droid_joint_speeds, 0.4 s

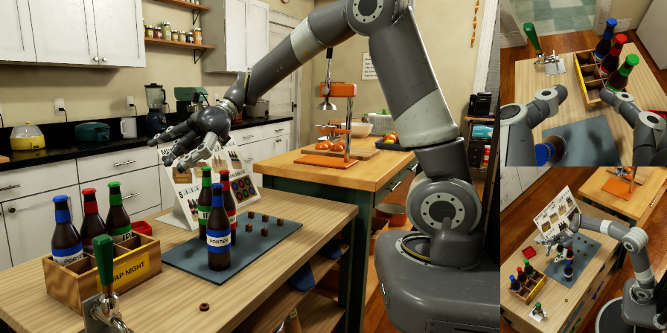R joints 15 16 -16 103 39 81 -44, 637 -74 293, 49 61 -62, 79 -62 1, 44, tips 0 -35 176, 30 123 158, 0 33 178, -30 124 157. Torso joints 669. Base. Camera 279 697 475, 22 -95 -23, -98 -22 -1

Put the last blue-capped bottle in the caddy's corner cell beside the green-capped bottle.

[0.26, -0.19, -0.07, 0.27, -0.39, 0.37, -0.48, 0.71, 0.000, 0.000, 0.000, 0.000, 0.000, 0.000, 0.000, 0.000, 0.000, 0.000, 0.000, 0.000, 0.000, 0.000, 0.000, 0.000]
